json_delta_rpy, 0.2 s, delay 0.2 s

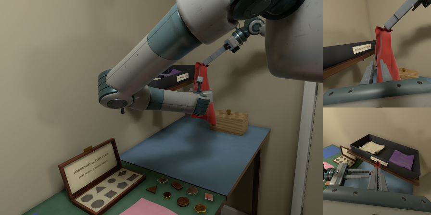R 640 -122 447, 55 59 -58, 73 -68 0, 2. L 640 -50 320, 84 -55 -3, -55 -84 0, 22. Base. Camera -258 605 589, 85 -44 -30, -48 -87 -8

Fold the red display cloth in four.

{"right": {"grip": 0.00}, "left": {"position": {"x": 1.6, "y": -1.1, "z": -0.3}}}
